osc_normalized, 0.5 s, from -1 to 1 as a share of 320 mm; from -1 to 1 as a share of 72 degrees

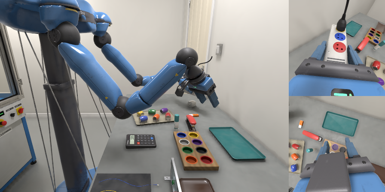R 664 -203 234, 51 29 -81, 55 -84 5, 54. L 709 259 150, 56 -73 -40, -79 -61 0, 66. Base. Camera 454 -841 461, -9 95 -31, 100 9 -1

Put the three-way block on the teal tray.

[0.000, 0.000, 0.000, 0.000, 0.000, 0.000, -0.14, 0.000, 0.000, 0.000, 0.000, 0.000, 0.000, -0.19, 0.148, -0.223, -0.216]
